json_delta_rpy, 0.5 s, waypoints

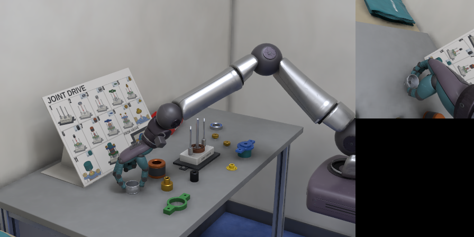R 606 374 28, 0 0 -100, 82 57 0, 38, tips 15 19 124, 24 72 125, 6 72 126, -10 43 56, -22 42 51. Base. Camera -253 1469 749, 50 -79 -35, -84 -54 0

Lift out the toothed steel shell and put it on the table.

{"arm": {"position": {"x": 0.2, "y": 0.2, "z": 0.5}, "rotation": {"roll": 0.1, "pitch": 0.0, "yaw": 0.0}, "grip": 0.72, "thumb": {"thumb_x": -0.3, "thumb_y": -18.5, "thumb_z": 0.2}, "index": {"index_x": 0.1, "index_y": 18.0, "index_z": 0.1}, "middle": {"middle_x": 0.0, "middle_y": 19.0, "middle_z": 0.1}, "ring": {"ring_x": 0.0, "ring_y": 0.0, "ring_z": 4.0}, "little": {"little_x": 1.0, "little_y": -3.0, "little_z": 3.0}}, "base": {"forward": -0.1, "left": 0.2, "turn_left": 0.0}}
